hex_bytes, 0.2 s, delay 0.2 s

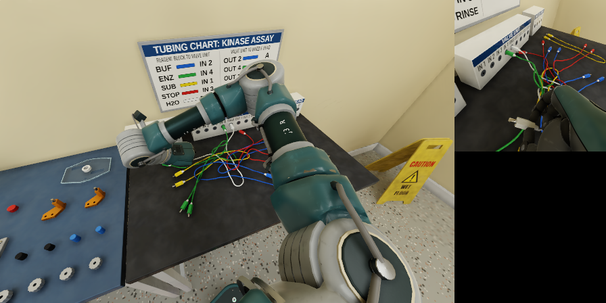R -164 450 399, -23 90 37, 91 7 40, 2, tips 18 35 106, 18 59 107, 6 46 62, -10 43 56, -22 42 50. Base. Head -41 46. Camera 538, 0 72 69, 100 0 0

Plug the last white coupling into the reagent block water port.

98E8419847F580E817FFF800800800800800800800800800800800800800800800800800800800800
